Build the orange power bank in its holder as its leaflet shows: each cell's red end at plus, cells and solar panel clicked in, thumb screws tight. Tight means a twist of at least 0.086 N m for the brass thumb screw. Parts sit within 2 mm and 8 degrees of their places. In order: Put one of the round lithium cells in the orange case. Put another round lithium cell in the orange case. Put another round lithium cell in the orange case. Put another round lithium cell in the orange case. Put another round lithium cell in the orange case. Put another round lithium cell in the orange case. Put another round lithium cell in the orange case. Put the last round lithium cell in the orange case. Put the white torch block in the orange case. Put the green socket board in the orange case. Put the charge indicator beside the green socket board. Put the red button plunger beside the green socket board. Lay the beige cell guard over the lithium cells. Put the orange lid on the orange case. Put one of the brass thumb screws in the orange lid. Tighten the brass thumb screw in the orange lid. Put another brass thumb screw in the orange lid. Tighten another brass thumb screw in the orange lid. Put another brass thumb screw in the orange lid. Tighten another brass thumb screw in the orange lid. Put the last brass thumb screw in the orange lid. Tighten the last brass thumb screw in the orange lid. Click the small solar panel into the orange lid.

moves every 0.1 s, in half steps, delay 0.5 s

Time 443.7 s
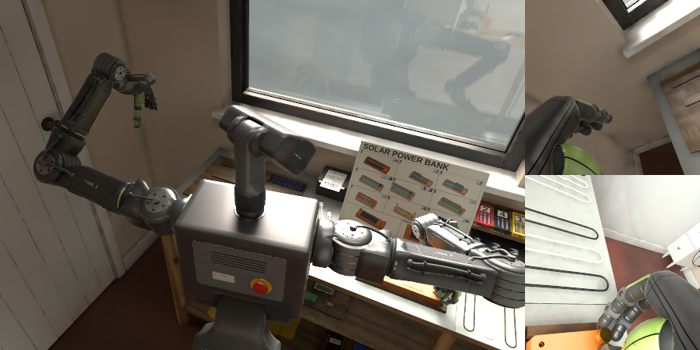C539 R634741416503600496553495415012t513533624i524563625m506557625r490543556l478542551e624663372 L406655518500600499477499403096t515512623i521394624m504394625r487393622l472396602e368654448

R500498497500384500500m500498500r500498504
R500498497500386500500r500499503l501500502
R500498500501390501500r500500502l501500502
R501498499503398500500r500501501
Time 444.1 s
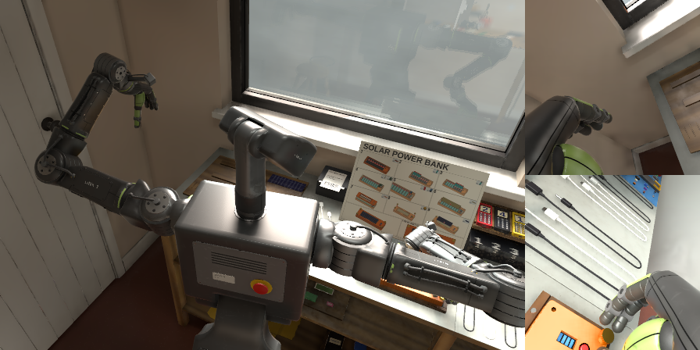C539 R634741416504600498597496474021t514530624i524565625m506566625r490541561l478540555e618661356 L406655518500600499477499403096t515512623i521394624m504394625r487393622l472396602e368655448

R501498499503408500500r500501501l500500502
R503500500501414501500r500501501
R503500503501414501500
R503500503501414501500
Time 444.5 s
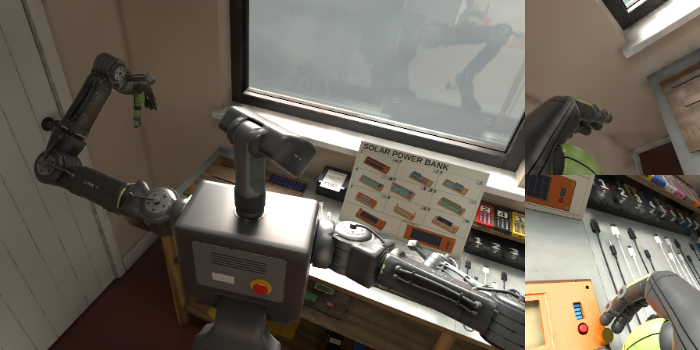C539 R635741415503600500583497555020t515529624i524564625m506564625r490539565l479539558e607649340 L406655518500600499477499403096t515512623i521394624m504394625r487393622l472396602e368655448

R501500501501410501500e537486568
R501500501500400503500
R500500500499390501500
R499500501499384501500e537546548
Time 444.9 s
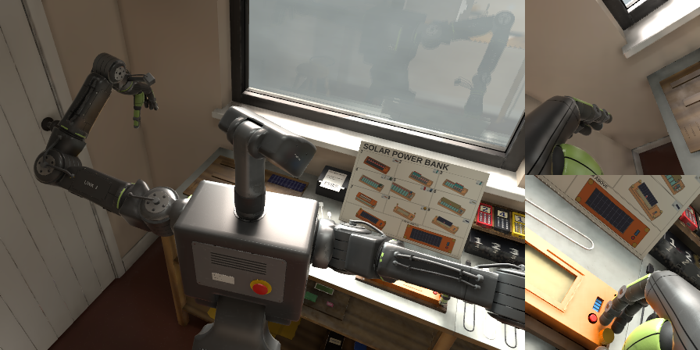C539 R635741415503600502530498595020t515529624i524564625m506564625r490540566l479539560e609635349 L406655518500600499477499403096t515512623i521394624m504394625r487393622l472396602e368655448

R500500503500384503500
R500498503499384501500
R500498503500386500500
R499498504500386500500
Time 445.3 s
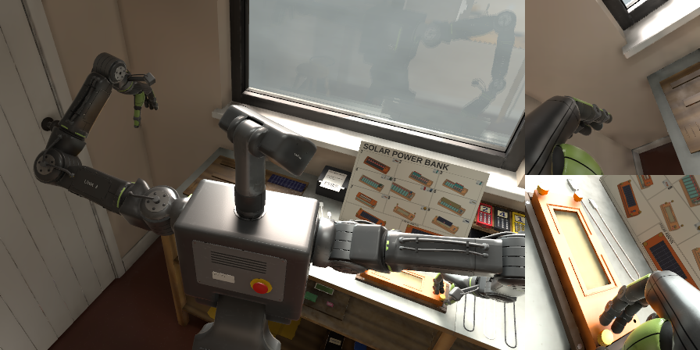C539 R636741416501600502456499590020t515529624i524564625m506564625r490540566l479539560e617635363 L406655518500600499477499403096t515512623i521394624m504394625r487393622l472396602e368654448

R499498504499404501500
R500498503499446499500
hold
R497496503500498500500
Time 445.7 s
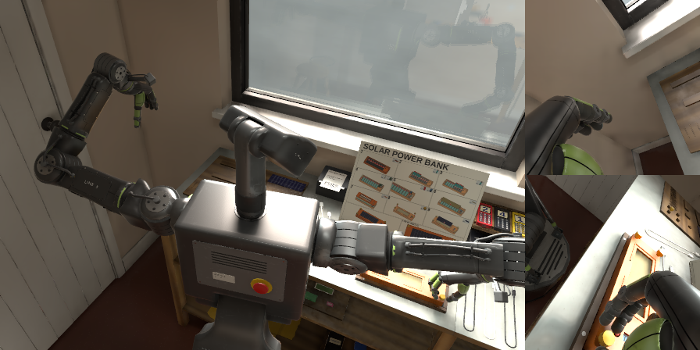C539 R636741416499600501403499523020t515529624i524564625m506564625r490540566l479539560e623648371 L407655518500600499477499403096t515512623i521394624m504394625r487393622l472396602e368655448

hold
R499498501
Rt500504500i500495500m500495500
R499500504500502500500
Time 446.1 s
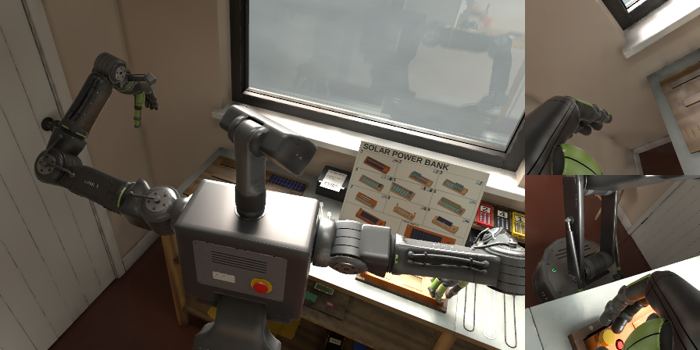C539 R636741417499600499402499479020t515529624i524564625m506564625r490540566l479539560e625656374 L407655518500600499477499403096t515512623i521394624m504394625r487393622l472396602e368655448

R497498506500504500500t500504500i500495500
Rt500504500i500494500m500495500
R499498501500504500500t500499500i500499500m500495500
Rm500495500
R500500500500516500500m500495500
